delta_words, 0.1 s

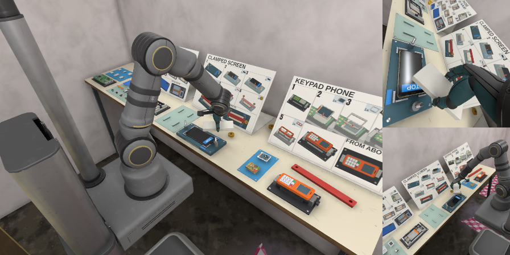R 63 579 797, 0 100 0, 9 0 100, 48, tips 13 9 105, 19 70 105, 6 70 105. Base. Camera 680, -5 59 81, 100 9 0

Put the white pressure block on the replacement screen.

R left 39 away 15 cw 19 close 15t503537489i498479496m499481495 B500500500
